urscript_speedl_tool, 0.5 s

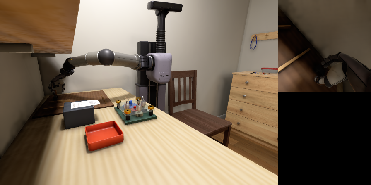R -523 197 805, 0 100 0, -90 0 -43, 37, tips 13 15 105, 20 64 106, 5 64 105, -8 33 55. Base. Camera 1043, 0 25 97, 100 0 0

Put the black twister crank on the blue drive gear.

speedl(in_tool([-0.003, 0.013, 0.001, 0.00, 0.00, 0.00]), a=5)
rq_move(140)
set_thumb([0.000, 0.000, 0.000])
set_index([0.000, 0.000, 0.000])
set_middle([0.000, 0.000, 0.000])
set_ring([0.000, 0.000, 0.000])
set_base([0.000, 0.000, 0.000])
